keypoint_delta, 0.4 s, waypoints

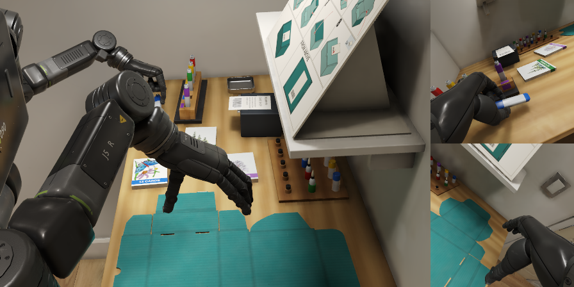R -41 545 682, 0 100 0, 100 0 9, 96, tips 15 -12 123, 21 106 124, 4 106 125, -13 107 122, -28 104 102. L -205 755 1416, 25 91 -34, -96 27 0, 7, tips 15 -31 124, 15 -61 125, 7 -44 67, -10 -41 59, -22 -41 54. Base. Camera 807, -3 54 84, 100 5 0

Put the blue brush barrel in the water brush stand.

R500500500 L505475488540502547521499531t500496499i501505499m500500500r500500500l500500500 B500500500
